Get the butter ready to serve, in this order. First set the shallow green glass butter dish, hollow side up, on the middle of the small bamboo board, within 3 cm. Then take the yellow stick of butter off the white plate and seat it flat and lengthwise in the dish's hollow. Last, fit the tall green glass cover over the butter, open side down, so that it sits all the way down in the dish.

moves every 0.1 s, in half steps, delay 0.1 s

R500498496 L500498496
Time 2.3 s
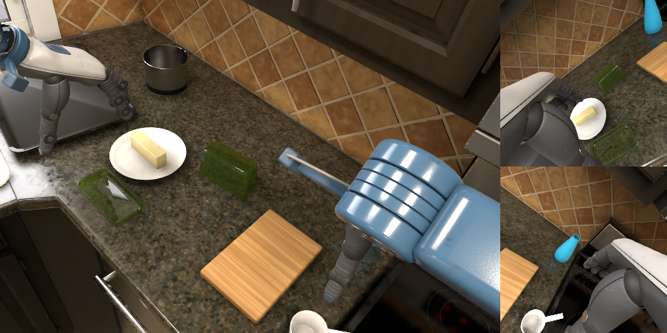C545 R551630335500600499569501572136t521485675i530648677m506649678r482650673l460647646e614576235 L433638403500600500430500429136t521515675i530352677m506351678r482350673l460353646e337653350

L500508496t500497501i500503501m500504500r500504500l500503501
L502524496t500493501i500507501m500507500r500507500l500505503
L506546499t500490501i500510501m500510500r500510500l500507504
L508562499t500489500i500510500m500511500r500511500
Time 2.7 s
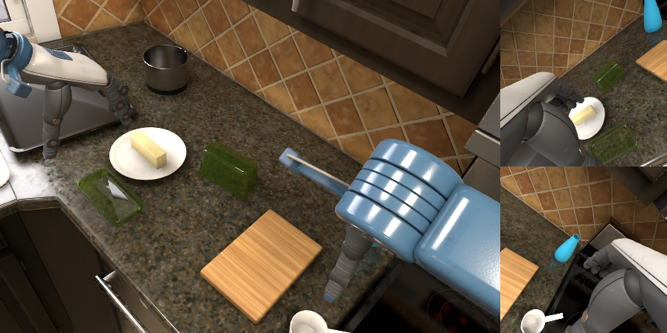C545 R551630335500600499569501572136t521485675i530648677m506649678r482650673l460647646e614576235 L434644403500600500430500429128t521508677i530359678m506358678r482357673l460358648e337656347

L508578499t500499500i500503500m500501500r500506500l501505502
L510590499t500490501i500504500m500503500r500506500l501505502
L512596499t500497500i500501500m500502500r500501500l500499500
L512598497i500504500m500505500r500503500l500500501
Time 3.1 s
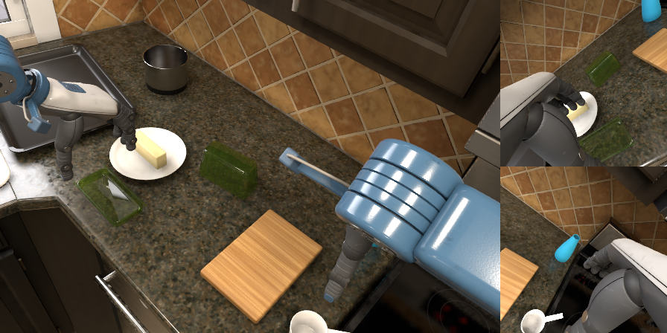C545 R551630335500600499569501572136t521485675i530648677m506649678r482650673l460647646e614576235 L437663404500600499430499429113t522499677i530365678m506363678r482365673l461363651e337666336

L512588499t500501500i500501500m500501500l500502501
L512572499502498498500t500488501i500507501m500504500
L512554499t500499500i500501500m500502500l499500500
L512538499t500497500i500501500l499499500
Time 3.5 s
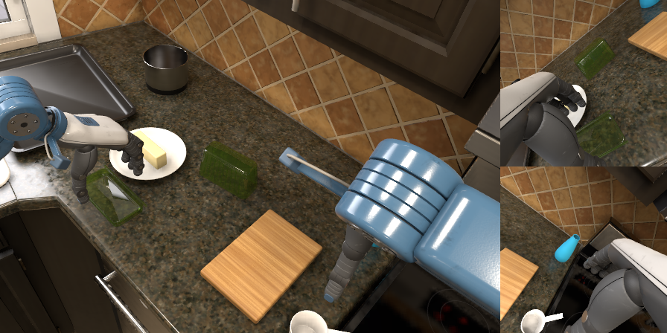C545 R551630335500600499569501572136t521485675i530648677m506649678r482650673l460647646e614576235 L439680404500600499430500428103t522493678i530370679m506367678r482367673l461367653e338672328

L508520499t500506499i500498499
L502506498l500499500
L500498498
hold
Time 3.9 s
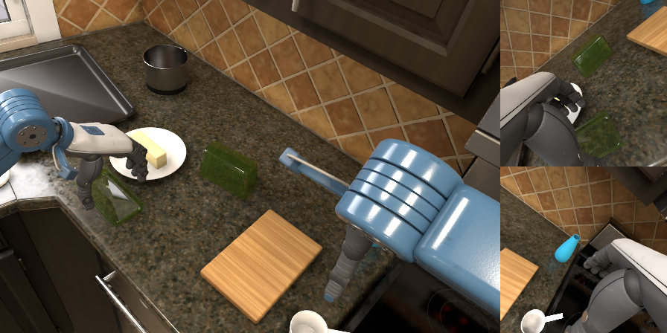C545 R551630335500600499569501572136t521485675i530648677m506649678r482650673l460647646e614576235 L441683405501600500430500428109t522499677i530368678m506368678r482367673l461366652e338674327

hold
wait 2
L501494494
hold
hold
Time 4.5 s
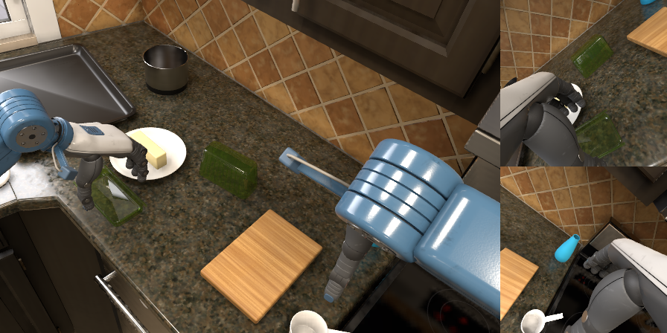C545 R551630335500600499569501572136t521485675i530648677m506649678r482650673l460647646e614576235 L441683404501600500431501428109t522499677i530368678m506368678r482367673l461367653e339674327

hold
L500512498t500498500i500503500m500502500r500502500l500502501
L500528498t500495500i500505500m500505500r500505500
L500540496r500505500
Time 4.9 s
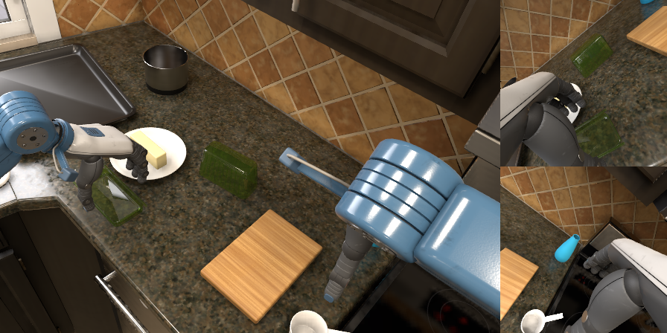C545 R551630335500600499569501572136t521485675i530648677m506649678r482650673l460647646e614576235 L441686404501600500430500428105t522497677i530371678m506369678r482369673l461369654e339674325

L500544496t500493500i500504500m500502500
L498544498t500499500i500501500m500501500
L498536498
L500526496i500499500
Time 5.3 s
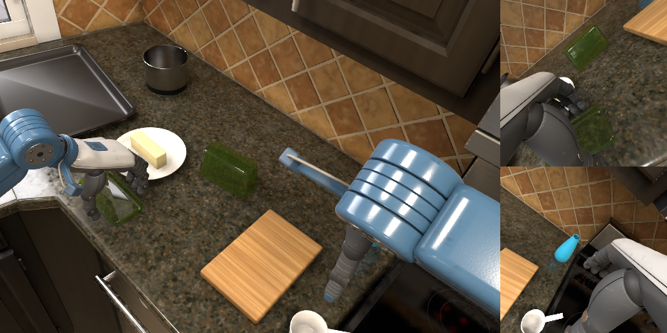C545 R551630335500600499569501572136t521485675i530648677m506649678r482650673l460647646e614576235 L441695405501600500430500428098t522493677i530374678m506372678r482372673l461370654e339677320

L500520496
hold
hold
hold
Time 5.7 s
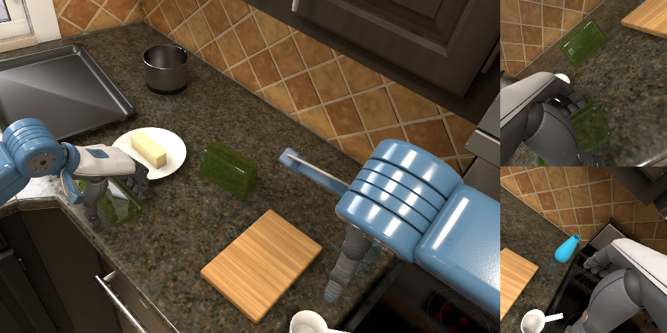C545 R551630335500600499569501572136t521485675i530648677m506649678r482650673l460647646e614576235 L441698404501600500430500428099t522494677i530373678m506372678r482372673l461370654e339678318

hold
L500498498t500498500i500502500m500502500r500502500l500502501
Lt500495500i500506500m500505500r500505500l500505501
Lm500505500r500505500
Lt500495500i500506500m500505500r500505500l500505500
Lt500496500i500499500m500505500r500505500l500505500
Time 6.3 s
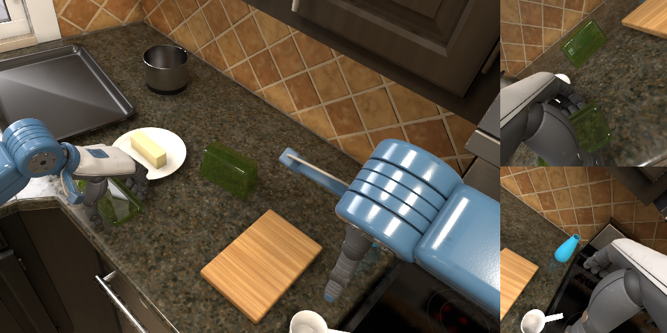C545 R551630335500600499569501572136t521485675i530648677m506649678r482650673l460647646e614576235 L441698405501600500431501428089t522489677i530379678m506378678r482377673l461376655e339678318

Lt500496500m500505500r500505500l500505500
Lt500496500m500505500r499500500l500505500
Lt500496500i500504500m500501500r500501500l500502500
Lt500483499i500511500m500503499r500502500
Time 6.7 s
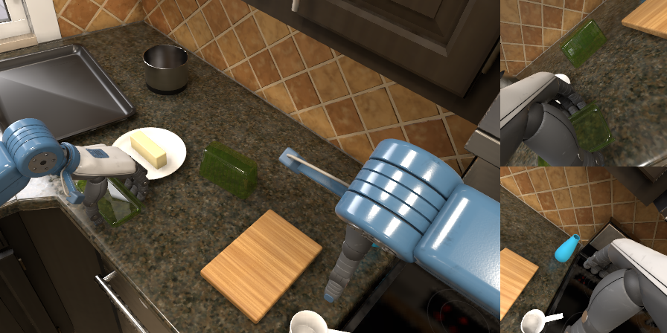C545 R551630335500600499569501572136t521485675i530648677m506649678r482650673l460647646e614576235 L441698405501600500430501428086t522487677i530378678m506381678r482378673l461382655e339678318

Lt501472497i500516500m500506499r501504500
L500494496t501468496i500515499m500509498r500505500
L500486496t501468496i499518499m500511499
L500476498m500512498l500503500
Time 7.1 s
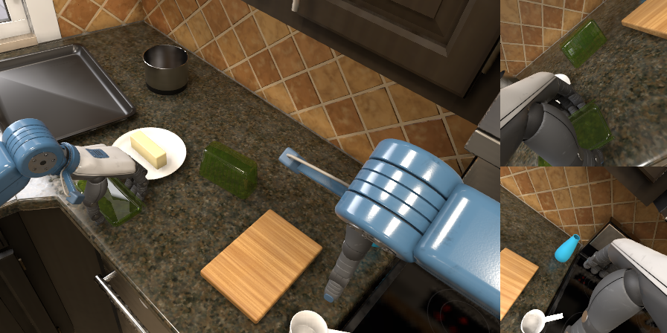C545 R551630335500600499569501572136t521485675i530648677m506649678r482650673l460647646e614576235 L441698404501600500430501428080t522483677i530382678m506381678r482379673l461382655e339678318

L500464498r501506500
L505452495500502500500t500468495
L517442490500510500500
L532440484502518500500
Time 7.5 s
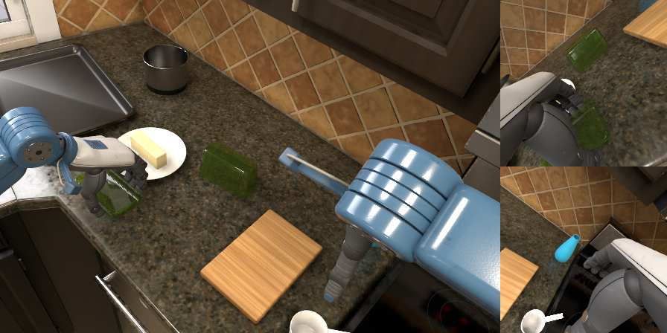C545 R551630335500600499569501572136t521485675i530648677m506649678r482650673l460647646e614576235 L442689404501600500428501430078t523482677i529383678m505383678r482380673l461385655e339675324

L549452476502526500500i500518498m500511498l500501500
L560470467500532502500
L569482464500536500500
L571490464500536498500
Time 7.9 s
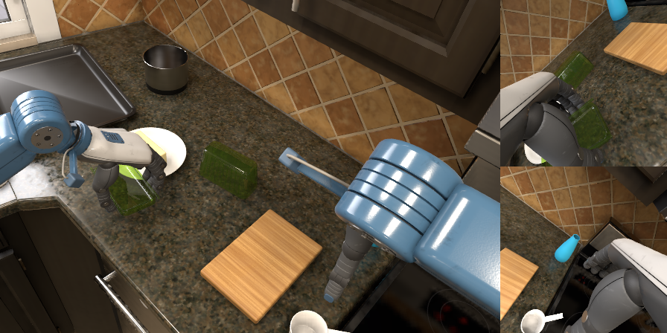C545 R552630335500600499569501572136t521485675i530648677m506649678r482650673l460647646e614576235 L455682398500600500414500449078t523482677i529383678m505383678r482380673l461385655e341669336

L569496464500536498500
L569496464500536498500e532492550
L571496462500536498500
L571496462498536498500
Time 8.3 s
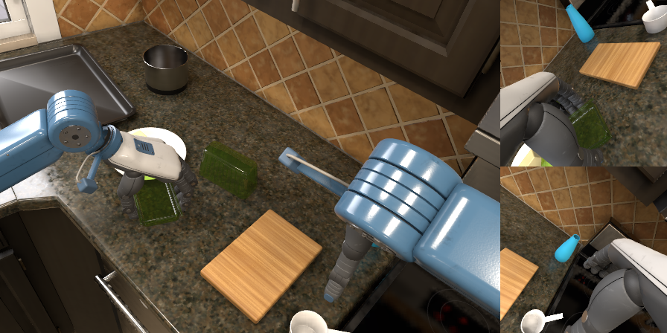C545 R551630335500600499569501572136t521485675i530648677m506649678r482650673l460647646e614576235 L470682390499600501403499474078t523482677i529383678m505383678r482380673l461385655e347666348

L571496462499534496500t499469495i500517499m501511499
L571496462500534496500
L571496462500536496500e566516540
L571496462500536496500e574520535
